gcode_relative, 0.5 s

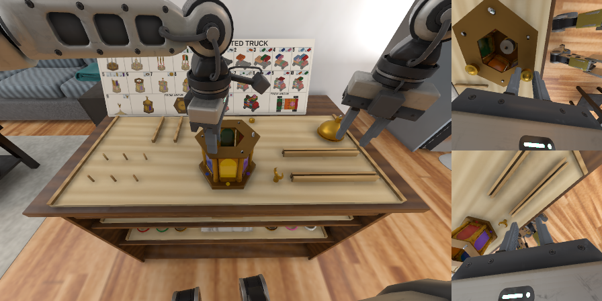R 343 -327 194, 1 0 -100, -62 -78 -1, 36. L 387 -29 177, 0 0 -100, -95 33 0, 24. Base. Head -9 46. Camera 120 -13 428, 69 -11 -72, -16 -99 0

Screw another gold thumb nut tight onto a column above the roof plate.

T2 G91 G1 X0.9 Y1.3 Z-11.0 A0.0 B0.0 C0.0 S19.7
